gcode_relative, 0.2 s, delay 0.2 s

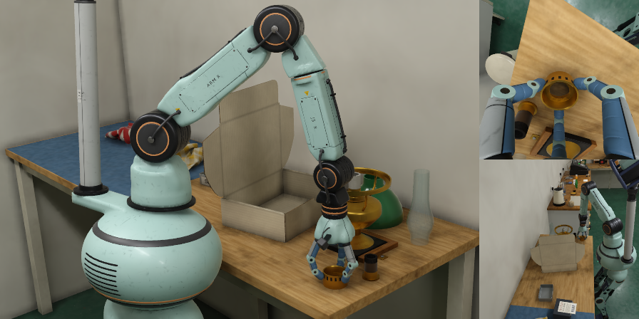R 166 -366 810, 0 0 -100, 24 97 0, 51, tips 0 -33 146, 29 17 146, -30 17 146. Base. Camera -1085 -1191 1592, 71 63 -31, 65 -76 -5

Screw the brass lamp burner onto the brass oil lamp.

G91 G1 X0.5 Y0.1 Z35.2 A0.0 B0.0 C0.3 S36.8
